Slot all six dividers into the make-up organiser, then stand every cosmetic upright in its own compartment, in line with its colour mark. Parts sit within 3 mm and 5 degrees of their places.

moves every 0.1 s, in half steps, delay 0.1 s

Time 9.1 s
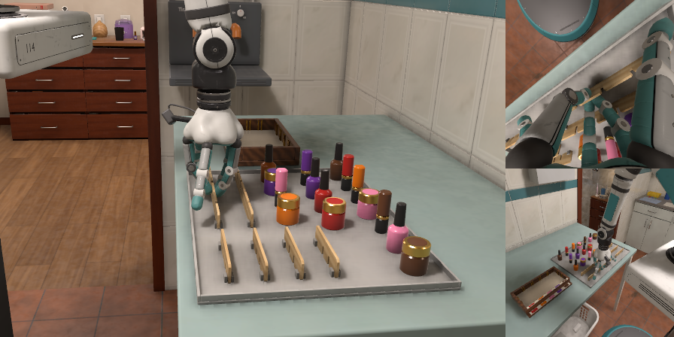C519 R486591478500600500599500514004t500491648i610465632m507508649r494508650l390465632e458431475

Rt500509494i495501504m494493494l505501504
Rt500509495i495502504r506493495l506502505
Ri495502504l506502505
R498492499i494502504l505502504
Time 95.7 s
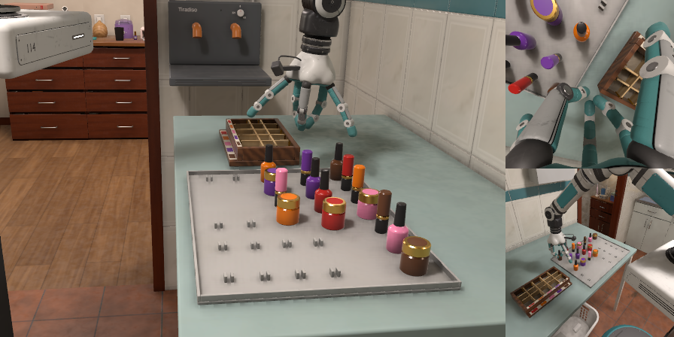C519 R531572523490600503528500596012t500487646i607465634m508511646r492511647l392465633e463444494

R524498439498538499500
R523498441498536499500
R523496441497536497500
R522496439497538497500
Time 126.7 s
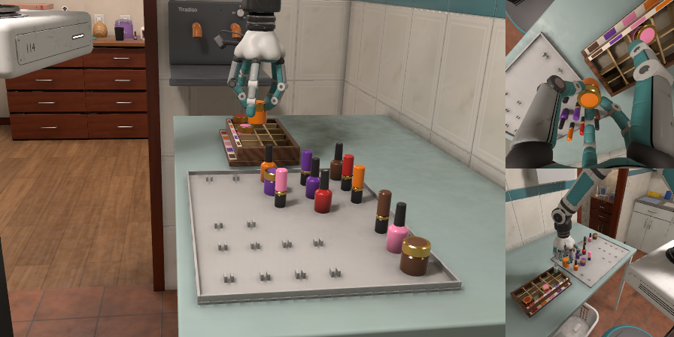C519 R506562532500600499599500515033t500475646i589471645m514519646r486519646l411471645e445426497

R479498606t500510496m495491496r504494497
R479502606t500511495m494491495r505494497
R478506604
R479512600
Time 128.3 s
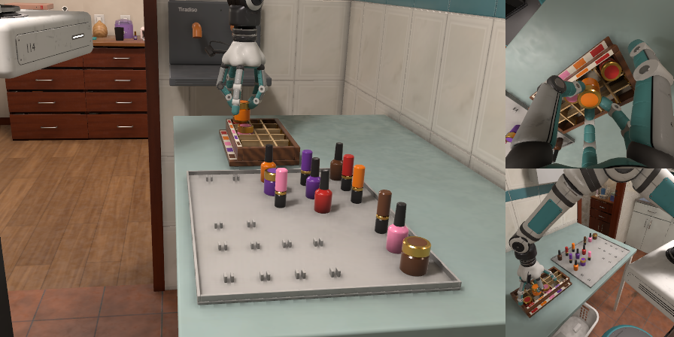C519 R498574577500600500599500515033t500475646i589471645m514519647r486519646l411471645e445443521

R500540498
R498534499
R498526499
R498516499
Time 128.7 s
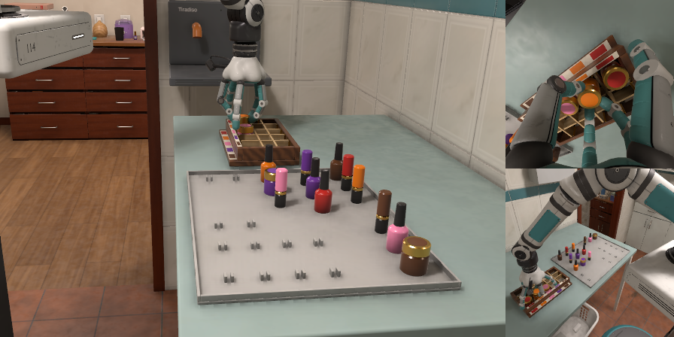C519 R498583577500600499599500515033t500475646i589471645m514519647r486519646l411471645e447449524

R498508499
R498502499
Rt499509496m494492496
Rt499510495m494491495r504495497
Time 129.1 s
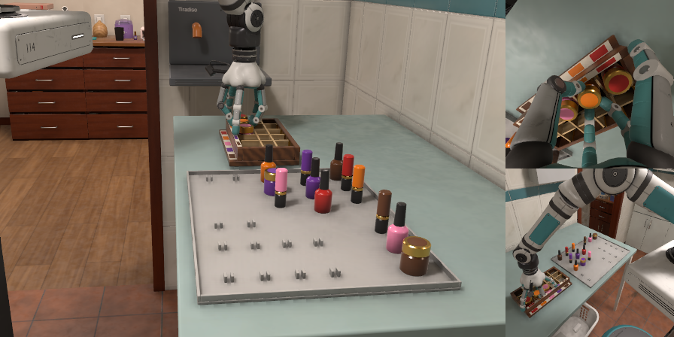C519 R498585577500600500599500515032t500475646i589471645m513519646r486519646l411471645e448450524

Rt499511495m494490495r505494497
Rt500508497m495493496r504495498
R497502497t500503499m498498499r501498499
Rt500499500m500501500r500501500
Rm501501500r500501500
Rt500499500r499501500
Rt500498500m501501500r499501500
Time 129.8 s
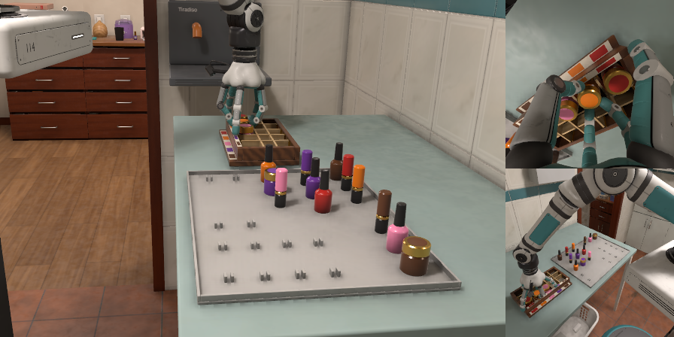C519 R498585577500600500599500515035t500474646i589471645m514520646r485520646l411471645e448450524

Rt500496500i503499499m503503500r498503500l497499499
Rt500493500i510497495m505506500r496506500l490497495
Rt500492501i513496493m506507500r496507500l485495491
Rt500493501i513496492m506507501r496507501l485495490
R498498499t500494502i512496492m505506502r496506502l488496491
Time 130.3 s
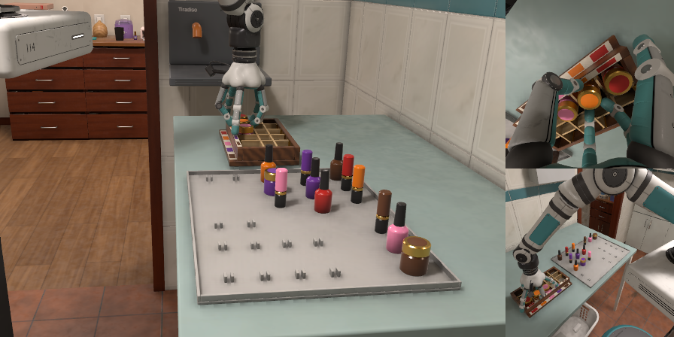C519 R498585577500600500599500515043t500469645i597468641m517523645r483523645l402468641e448450524

R497490497i510497492l491497493
R499478494t500499501i508498494l494498495
R501458479t500504500m500499500r500499500
R505446460i503499497m498497500r502497500
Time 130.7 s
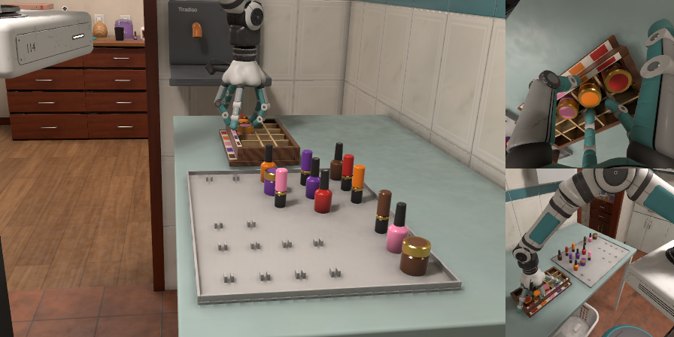C519 R498583577500600500599500515056t500464647i610464632m521529647r479529647l389464631e447449524

R510450432l499500499
R515464410
R517476401
R516484399
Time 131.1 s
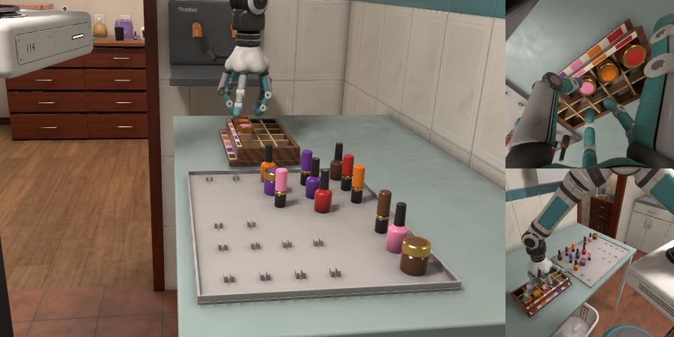C519 R501574563500600500599500515049t500468647i612464629m519526647r481526647l388464630e446438515

R516490397l498499498
R518494397
R518496397
R516498397l500500499
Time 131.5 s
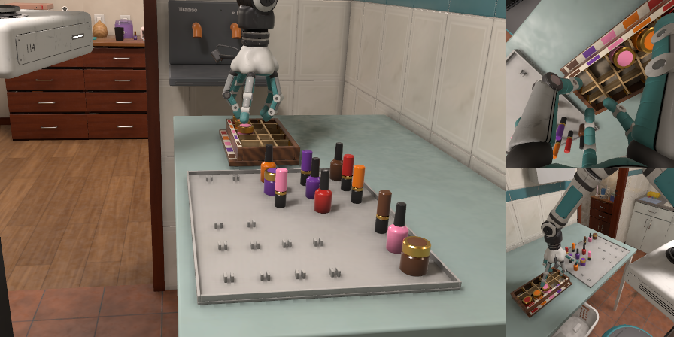C519 R505572541500600500599500515048t500468647i613464629m519526647r481526647l388464630e448432504

R516498397
R516498397l499500499
R518498397l498499498
R518498397
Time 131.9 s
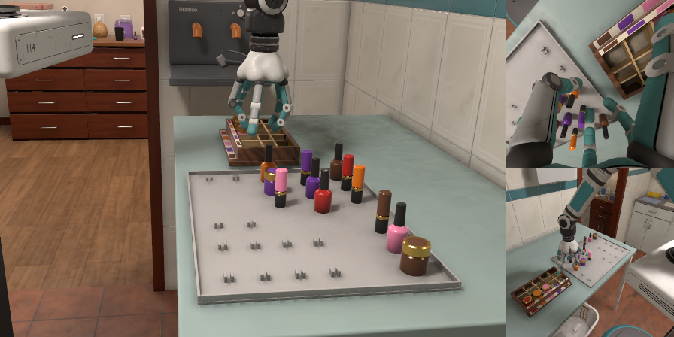C519 R509571519500600500599500515048t500468647i613464629m519526647r481526647l390464632e451429493

R518498397l497499497
R516498397
R517498399500500500500
R517498401
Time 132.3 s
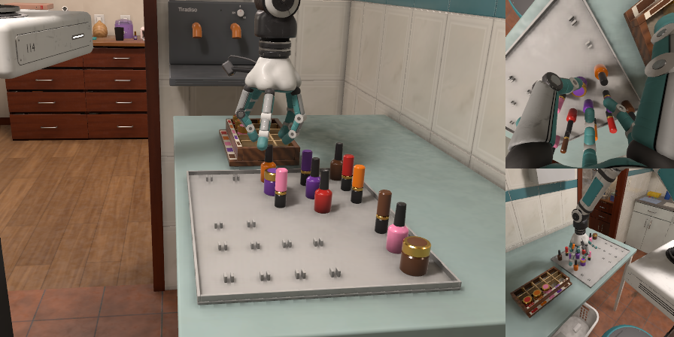C519 R514572494500600500599500515048t500468647i613464629m519526647r481526647l389464631e454427479

R515502412
R512504429
R507506453
R502508473
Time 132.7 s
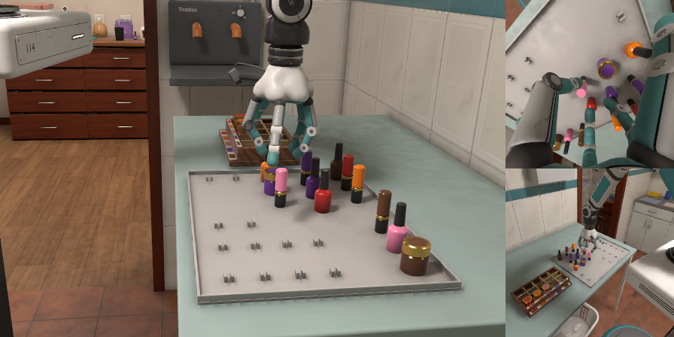C519 R517572478500600501599500515048t500468647i613464629m519526647r481526647l389464631e455428472

R499506488
hold
hold
hold
R497506497t500504500m497497500r503496500
